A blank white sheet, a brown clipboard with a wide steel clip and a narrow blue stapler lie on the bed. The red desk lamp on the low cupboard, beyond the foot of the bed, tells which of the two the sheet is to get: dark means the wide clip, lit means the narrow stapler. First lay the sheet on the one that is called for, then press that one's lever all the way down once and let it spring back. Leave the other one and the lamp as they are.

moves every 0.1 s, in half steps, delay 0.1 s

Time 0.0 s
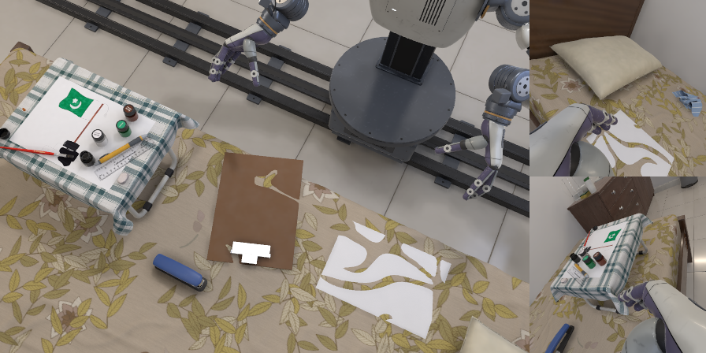C567 R475766427482546413408523531096t515488623i521606624m504606625r487607622l472604602e465758527 L598767363425561474454481587096t515512623i521394624m504394625r487393622l472396602e692776397

hold
R495502505503498503500 L498508498499504496500
R487504513510494510500 L493518494494508489500
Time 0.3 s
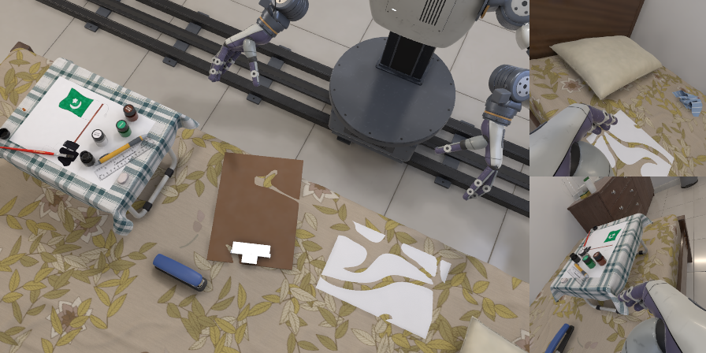C567 R475766427482546413408523531096t515488623i521606624m504606625r487607622l472604602e465758527 L598767363426561474454481587096t515512623i521394624m504394625r487393622l472396602e692776397

R476506525517490516500 L490530492490514481500
R468508532522486521500 L486540491487520477500
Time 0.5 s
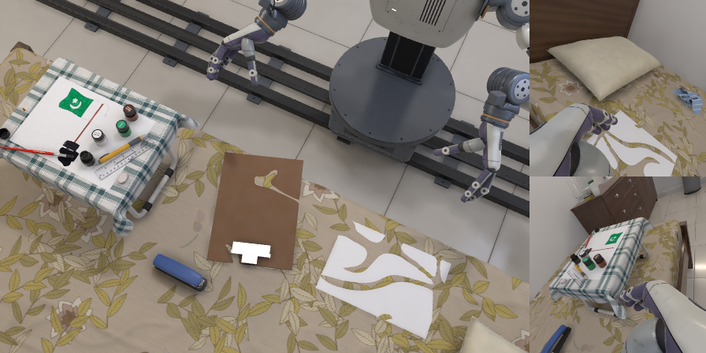C567 R473767429482549415406517530096t515488623i521606624m504606625r487607622l472604602e465758530 L597769363428564475456486589096t515512623i521394624m504394625r487393622l472396602e693777397

R466510535523484524500 L484546490485522474500
R466510535525484526500 L482548490485524474500
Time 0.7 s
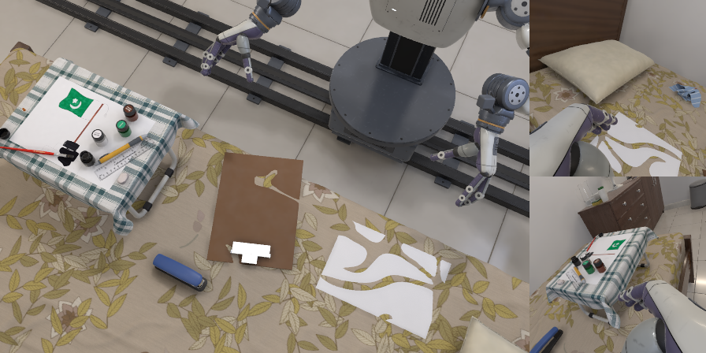C567 R469768432483555418404508526096t515488623i521606624m504606625r487607622l472604602e466757535 L596774362432570477462494592096t515512623i521394624m504394625r487393622l472396602e693777397

R463510537525484526500 L482548488486524472500
R465510537525484524500 L484548488486522472500
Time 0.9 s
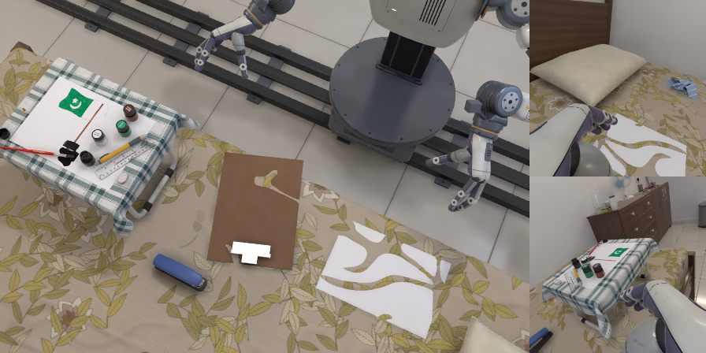C567 R466769436482561423402496520096t515488623i521606624m504606625r487607622l472604602e468755542 L594779361437575479471502596096t515512623i521394624m504394625r487393622l472396602e693778398

R466510535525484524500 L482546490485522474500
R466510535525484526500 L482548488485522474500
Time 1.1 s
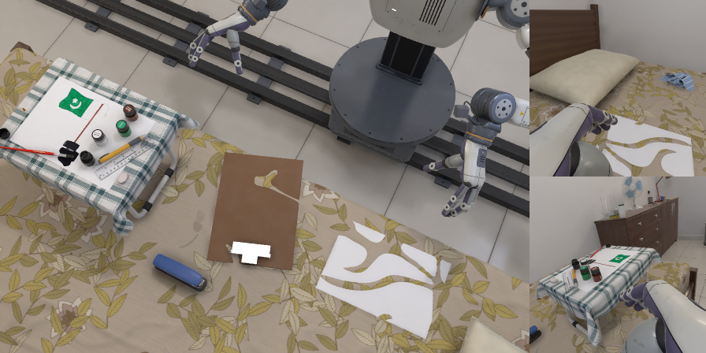C567 R462771440481566427402486513096t515488623i521606624m504606625r487607622l472604602e470754548 L593784359443580480479510597096t515512623i521394624m504394625r487393622l472396602e693779398

R464510535523484526500 L482548488485522474500
R465510537525484526500 L482548490486522472500
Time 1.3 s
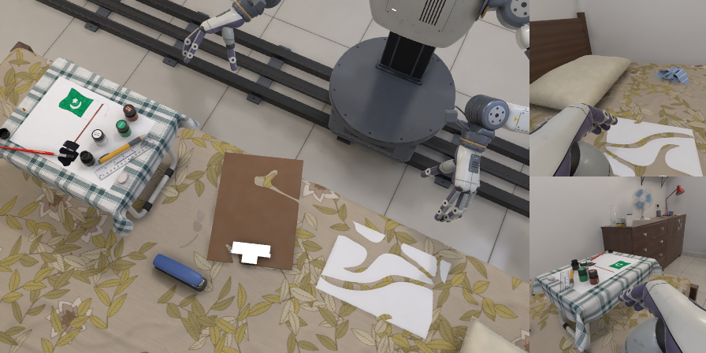C567 R458772444479570432403476506096t515488623i521606624m504606625r487607622l472604602e472752554 L591790358449584480488516598096t515512623i521394624m504394625r487393622l472396602e692780398

R465510537525484524500 L482546490486522472500
R466512535525484524500 L482546490485522474500e491502496
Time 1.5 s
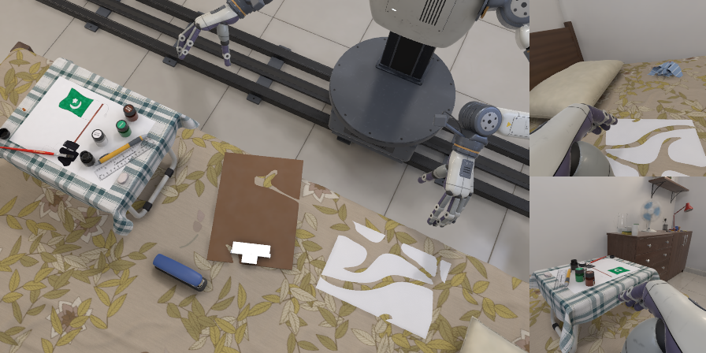C567 R455773448476574438406467498096t515488623i521606624m504606625r487607622l472604602e475751560 L589795357456587479498522598096t515512623i521394624m504394625r487393622l472396602e691781397

R466512535523484526500 L484548490485524474500
R466510535523484526500 L484548490486522472500
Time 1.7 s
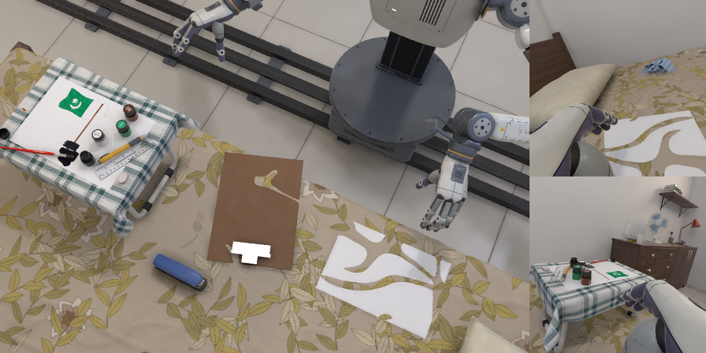C567 R451774452473577443409460489096t515488623i521606624m504606625r487607622l472604602e478749564 L588800356463590478508527596096t515512623i521394624m504394625r487393622l472396602e690782397

R466512535525484524500e528486539 L482550490486522472500
R466512535525484524500e528488533 L482548490485522474500
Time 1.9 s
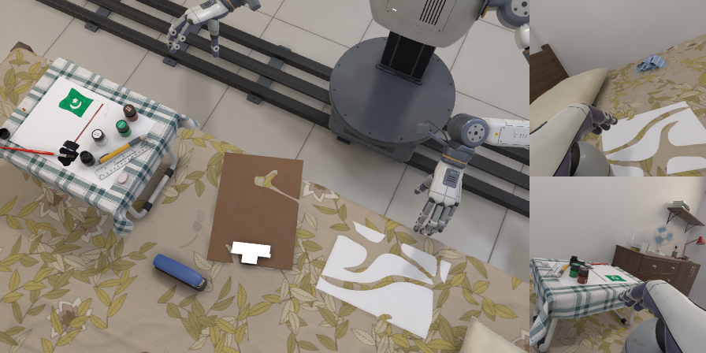C567 R447775456469579448414453480096t515488623i521606624m504606625r487607622l472604602e481746569 L586805355470592476519530593096t515512623i521394624m504394625r487393622l472396602e688782397

R470510532521486523500 L484544490487520477500
R475508527518488520500 L487536493490518479500
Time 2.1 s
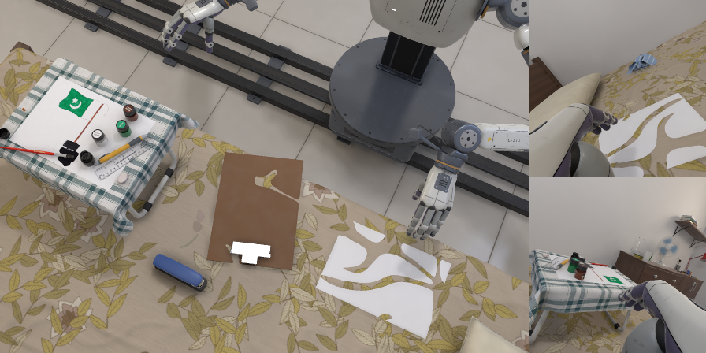C567 R443777460465581453420448470096t515488623i521606624m504606625r487607622l472604602e484745572 L585810354477594473529533590096t515512623i521394624m504394625r487393622l472396602e687784396

R484506517512492513500 L491528494491514484500
L493520496492510488500
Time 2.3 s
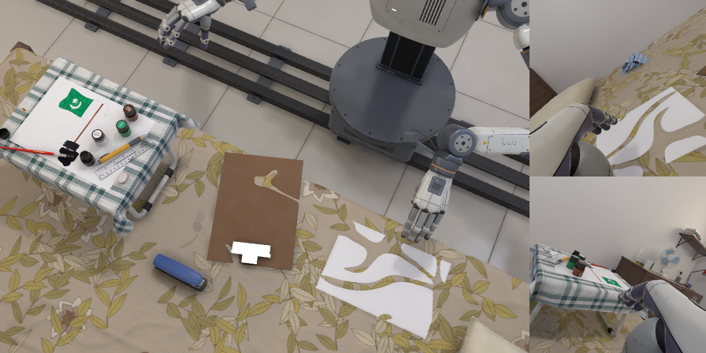C567 R441778462461581457425445464096t515488623i521606624m504606625r487607622l472604602e486744575 L584814353482594471537534587096t515512623i521394624m504394625r487393622l472396602e685784396

L495514497495506493500
R500500500
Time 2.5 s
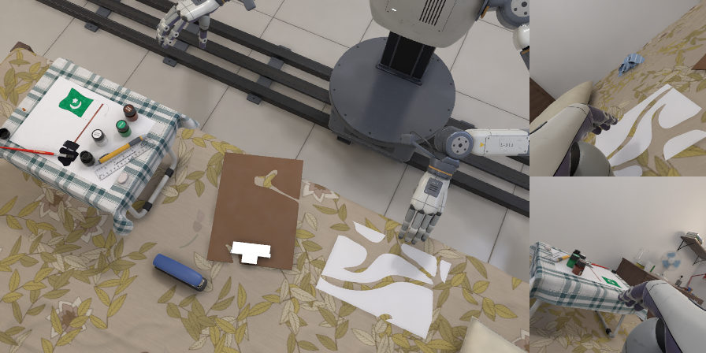C567 R440778463461581457426444463096t515488623i521606624m504606625r487607622l472604602e487743575 L583815352485594469541534584096t515512623i521394624m504394625r487393622l472396602e684785395

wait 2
L500502500
R500510500e500512500 L500510500e500506498
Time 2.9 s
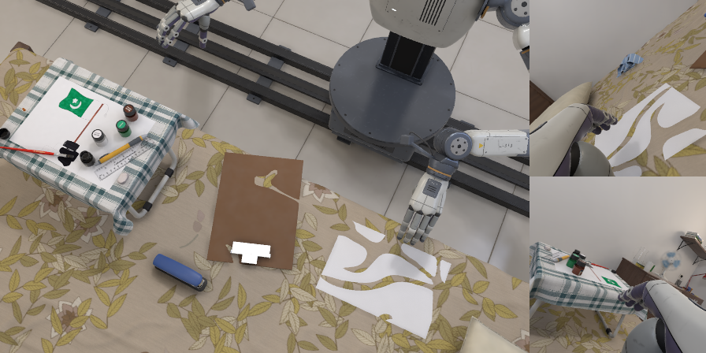C567 R440778463461581457426444463096t515488623i521606624m504606625r487607622l472604602e487743575 L583816352485594469542534584096t515512623i521394624m504394625r487393622l472396602e684785395

R500526500e500528500 L500526500e500522498
R500544500e498540500 L500542500e502540500
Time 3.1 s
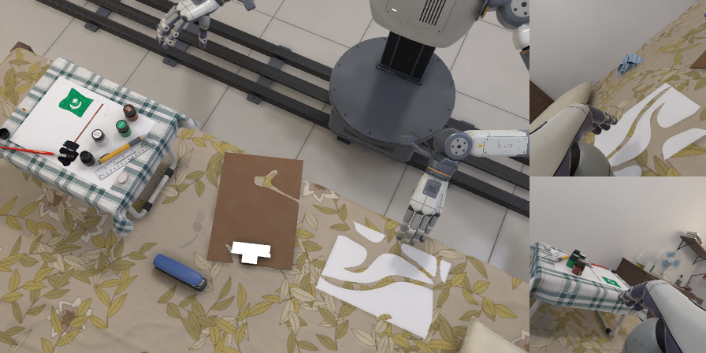C567 R440778463461581457426444463096t515488623i521606624m504606625r487607622l472604602e487744575 L583817352485594469542534584096t515512623i521394624m504394625r487393622l472396602e684785395

R500554500e498542498 L500554500e502548502
R500552500e498544498 L500554500e500548502
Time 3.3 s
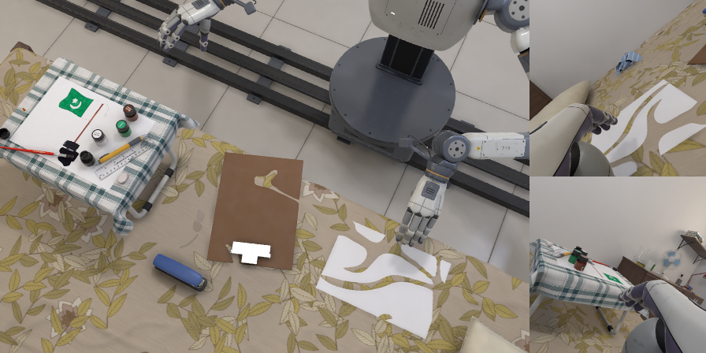C567 R440783463461581457425444463096t515488623i521606624m504606625r487607622l472604602e487748575 L583821352485594469542534584096t515512623i521394624m504394625r487393622l472396602e684789395

R500546500e498544498 L500546500e500544500
R500542500e498544500 L500540500e500542500
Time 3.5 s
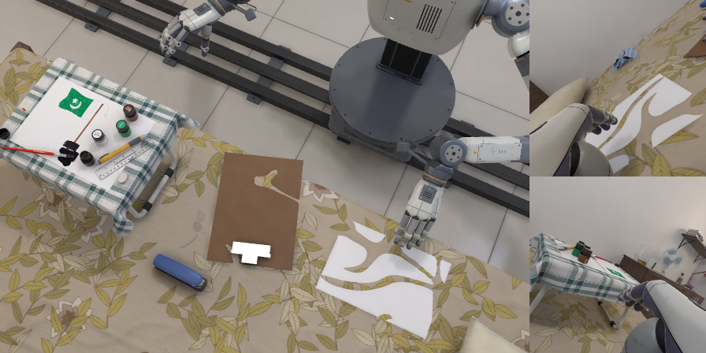C567 R440789463461581457425444463096t515488623i521606624m504606625r487607622l472604602e487752575 L583827352485594469542534584096t515512623i521394624m504394625r487393622l472396602e684794396

R500538500e500540500 L500538500e500540500
R500532500e500538500 L500534500e500538498
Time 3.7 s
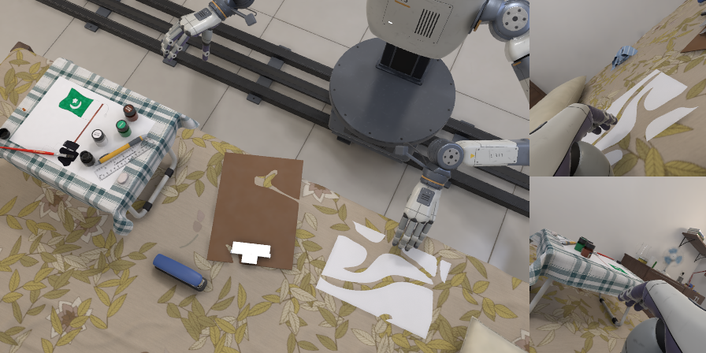C567 R440793463461581457425444463096t515488623i521606624m504606625r487607622l472604602e487757575 L583831352485594469542534584096t515512623i521394624m504394625r487393622l472396602e684799396

R500522500e502534500 L500520500e501530496
Le500514498
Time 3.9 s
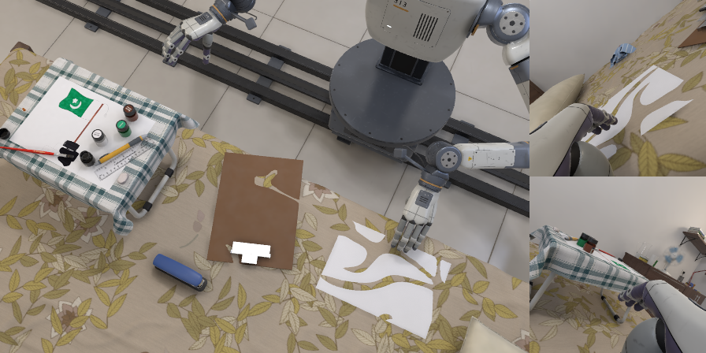C567 R440797463461581457425444463096t515488623i521606624m504606625r487607622l472604602e487761575 L583835352485594469542534584096t515512623i521394624m504394625r487393622l472396602e684803395

hold
hold
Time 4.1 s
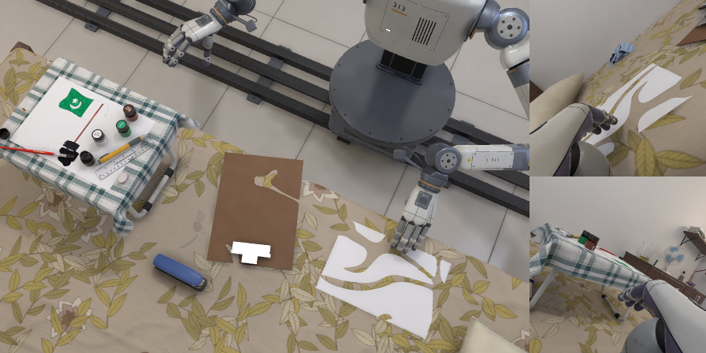C567 R440798463461581457425445463096t515488623i521606624m504606625r487607622l472604602e487763575 L583836352485594469542534584096t515512623i521394624m504394625r487393622l472396602e684805395

hold
hold
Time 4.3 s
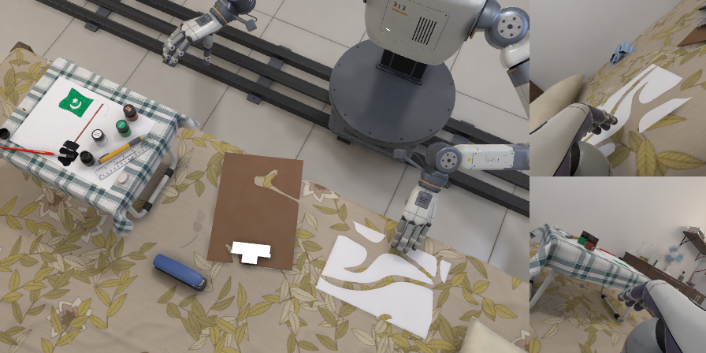C567 R440798463461581457425444463096t515488623i521606624m504606625r487607622l472604602e487763575 L583836352485594469542534584096t515512623i521394624m504394625r487393622l472396602e684805395

R500500500 L497510493
L495520487
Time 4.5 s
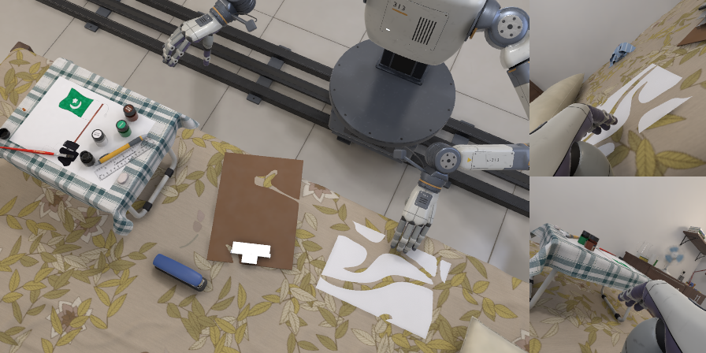C567 R440798463461581457425444463096t515488623i521606624m504606625r487607622l472604602e487763575 L583836352485594469542534584096t515512623i521394624m504394625r487393622l472396602e684805395

L493526486
L494526489
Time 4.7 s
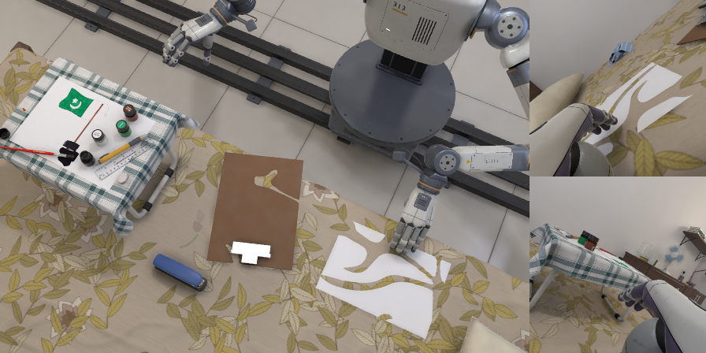C567 R440798463461581457425444463096t515488623i521606624m504606625r487607622l472604602e487763575 L582838351485594469542534584096t515512623i521394624m504394625r487393622l472396602e683805395

L497522493
L500520498
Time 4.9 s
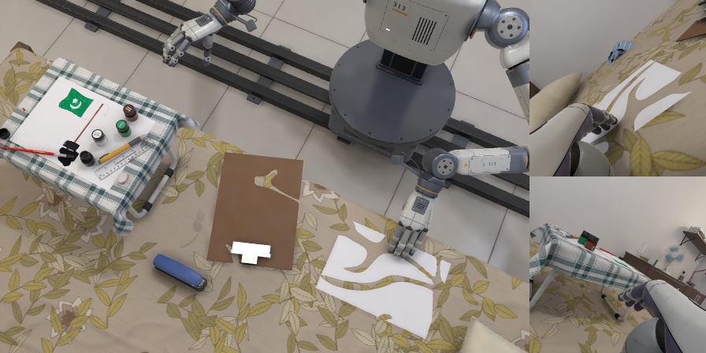C567 R440798463461581457425444463096t515488623i521606624m504606625r487607622l472604602e487763575 L582840350485594469542534584096t515512623i521394624m504394625r487393622l472396602e683807395

L505516507496500501500
L509518516493500505500
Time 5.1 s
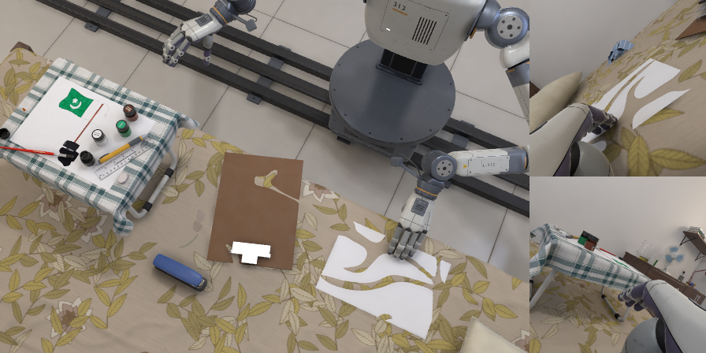C567 R440798463461581457425444463096t515488623i521606624m504606625r487607622l472604602e487763575 L582841349485594469542535584096t515512623i521394624m504393625r487393622l472396602e683807396

L518522531484500509500
L525524544475500513500i500503501m500505501
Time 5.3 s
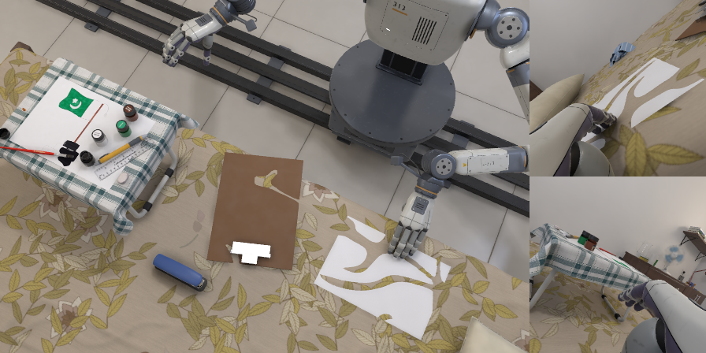C567 R440798463461581457425444463096t515488623i521606624m504606625r487607622l472604602e487763575 L582842350483592465541539583096t515512623i521391623m504390624r487393622l472396602e684808397

L528528551470500516500i500504502m500506502e542528542
L526528551468500515500i500505502m500507502e538528541
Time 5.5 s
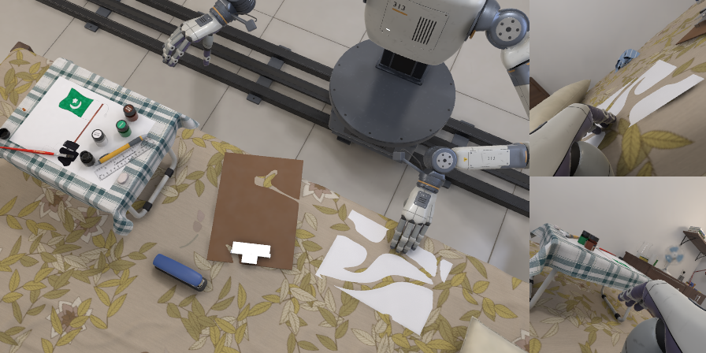C567 R440798463461581457425444463096t515488623i521606624m504606625r487607622l472604602e487763575 L585844354479588457539548578096t515512623i521391623m504389624r487393622l472396602e688811401

L526528549468500515500m500508502e532530542
L525526546470500516500i500506502e525530543
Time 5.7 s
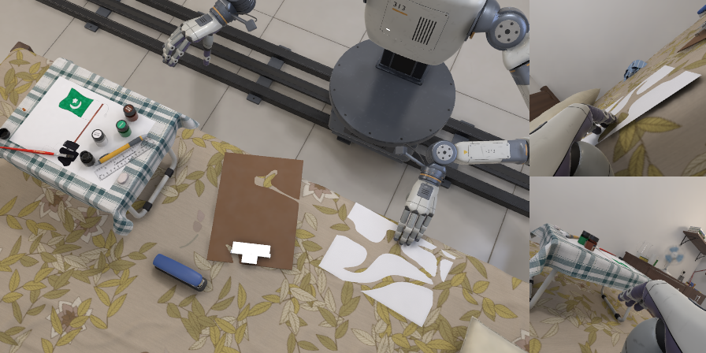C567 R440798463461581457425444463096t515488623i521606624m504606625r487607622l472604602e487763575 L587846359474580446536560572096t515512623i521392623m504390625r487393622l472396602e692814405

L518522537474500515500m500509501e517524534
L513518525479500510500i500506502m500509501
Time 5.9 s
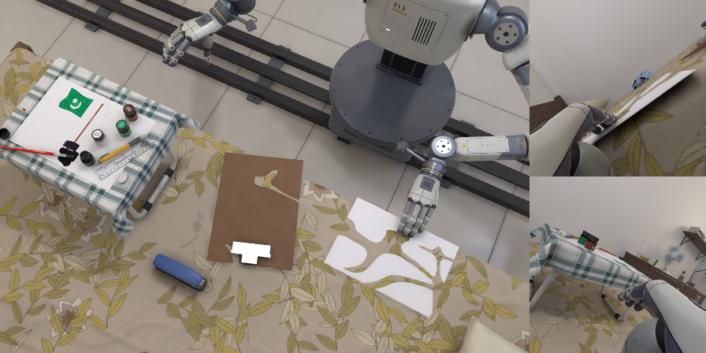C567 R440798463461581457425444463096t515488623i521606624m504606625r487607622l472604602e487763575 L589847363469572437532570564096t515512623i521392623m504390625r487393622l472396602e695817409

L505508513479498510500m500509501
L501498504477498509500
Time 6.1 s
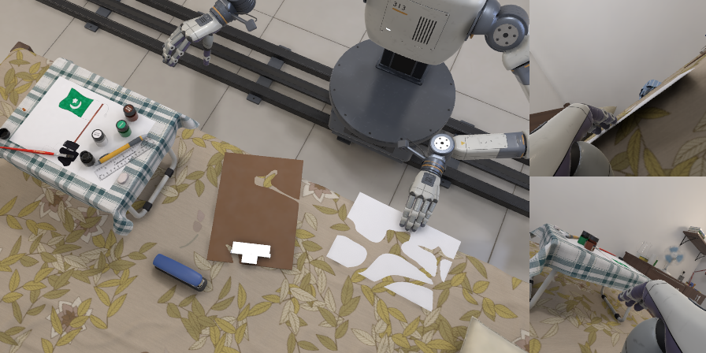C567 R440798463461581457425444463096t515488623i521606624m504606625r487607622l472604602e487763575 L590848365466565432529576558096t515512623i521393624m504392625r487393622l472396602e696819412

L500486502474496508500i500504501m500507501
L500476502474492508500i500500501
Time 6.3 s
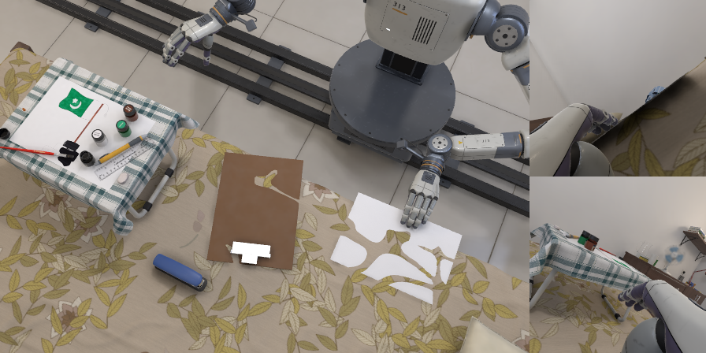C567 R440798463461581457425444463096t515488623i521606624m504606625r487607622l472604602e487763575 L590848366465558426526582552096t515512623i521397625m504397626r487393622l472396602e695821413

L498478502478492507500i500497499m500496500
L498484500485496505500i500497499m500494499
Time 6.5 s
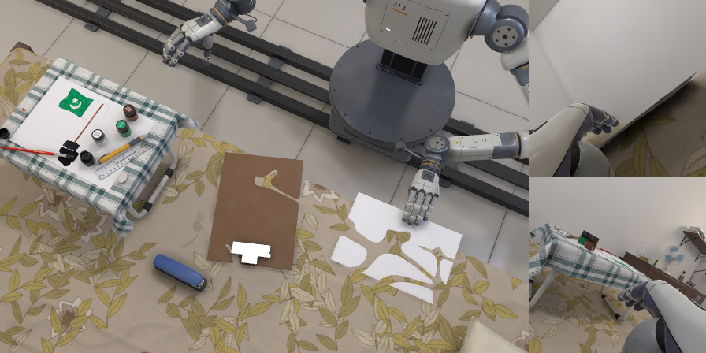C567 R440798463461581457425444463096t515488623i521606624m504606625r487607622l472604602e487763575 L590845366465549420522587544096t515512623i521398625m504400626r487393622l472396602e694823414

L498490500491498502500
L500496500
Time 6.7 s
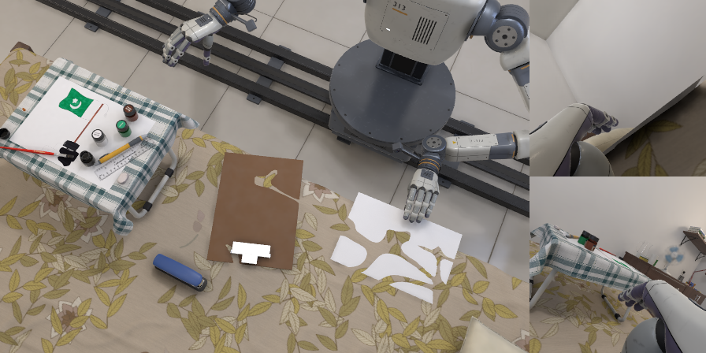C567 R440798463461581457425444463096t515488623i521606624m504606625r487607622l472604602e487763575 L590843365466544417520590539096t515512623i521398625m504396626r487393622l472396602e693825415

L500500500i500497499m500499500
hold
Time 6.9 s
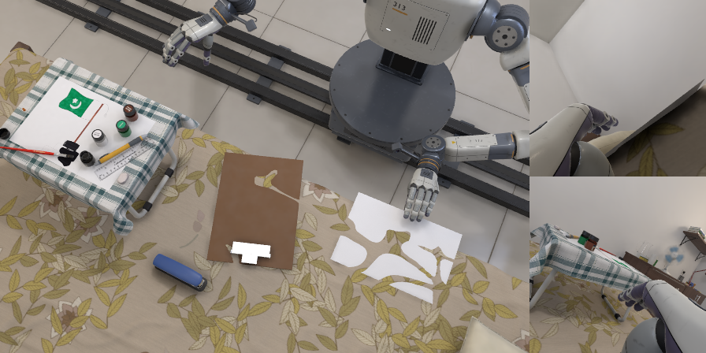C567 R440798463461581457425444463096t515488623i521606624m504606625r487607622l472604602e487763575 L590842366466542416519590538096t515512623i521397625m504394625r487393622l472396602e693825415

hold
L496492491489492502500t500489501i500512501m500512500r500512500l500509504
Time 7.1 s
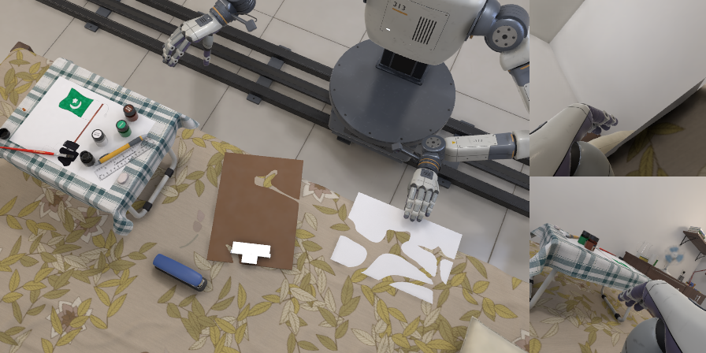C567 R440798463461581457425444463096t515488623i521606624m504606625r487607622l472604602e487763575 L590843366466542416519590538096t515512623i521395625m504394625r487393622l472396602e693825415

L494484482481484504500t500488501i500512501
L492484482481484504500t500486501i500512500m500512500r500511500
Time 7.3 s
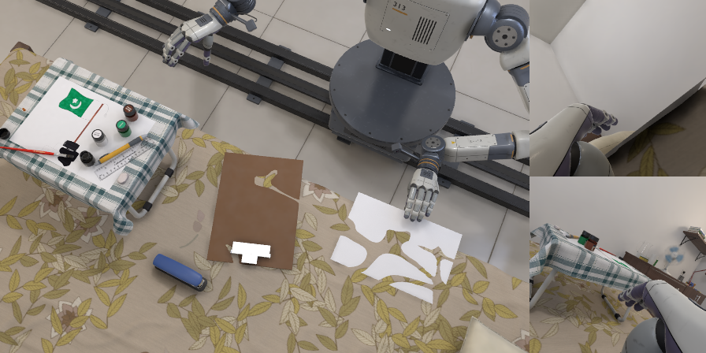C567 R440798463461581457425444463096t515488623i521606624m504606625r487607622l472604602e487763575 L590842365468540414518592536096t515509624i521399625m504397625r488396622l472398604e691826415

L495490487487488501500t500488500i500510499m500512500r500512500l501508503
L498494491494494501500t500487500i500511500m500512500r500512500l501519503
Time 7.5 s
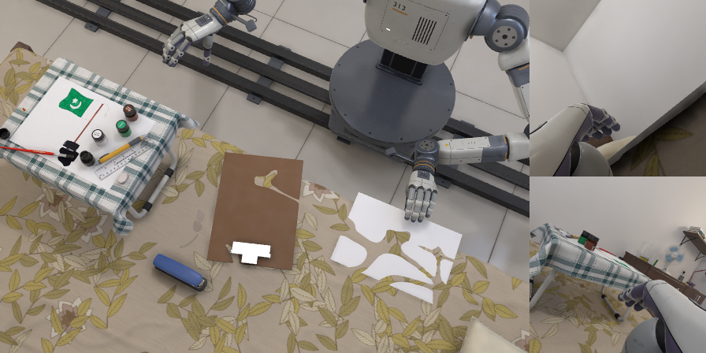C567 R440798463461581457425444463096t515488623i521606624m504606625r487607622l472604602e487763575 L589840363472533410514594530078t515500624i521408626m504406625r488405622l472404606e688829415

Lt500488500i500512500m500512500r500512500l500519502
Lt500489500i500512500m500512500r500512500l500514500
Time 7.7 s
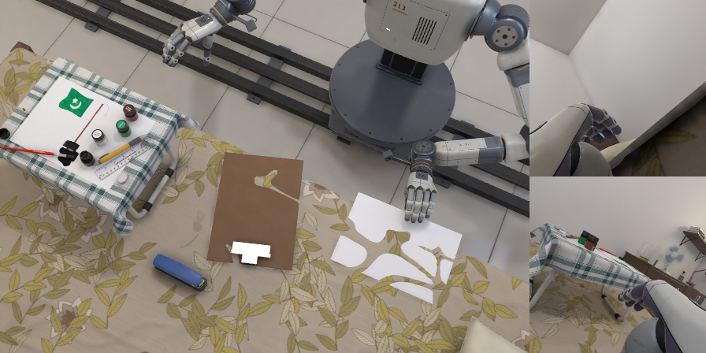C567 R440798463461581457425444463096t515488623i521606624m504606625r487607622l472604602e487763575 L589839362475531408514595528062t515492624i521415625m504414625r488414622l473413609e686829415

Lt500490500i500512500m500512500r500512500l500512500
Lt500491500i500512500m500512500r500512500l500506500
